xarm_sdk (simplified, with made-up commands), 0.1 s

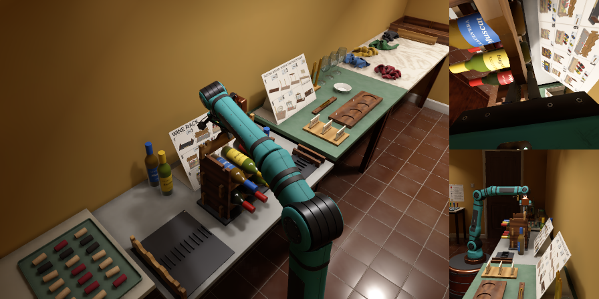R 687 -234 317, 3 -34 -94, 100 8 0, 14. Base. Camera -64 462 1085, 57 -52 -64, -66 -75 1
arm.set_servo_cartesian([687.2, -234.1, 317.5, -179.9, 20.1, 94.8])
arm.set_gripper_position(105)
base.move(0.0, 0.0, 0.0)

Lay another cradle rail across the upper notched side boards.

arm.set_servo_cartesian([687.3, -234.9, 298.4, -179.9, 20.1, 94.8])
arm.set_gripper_position(0)
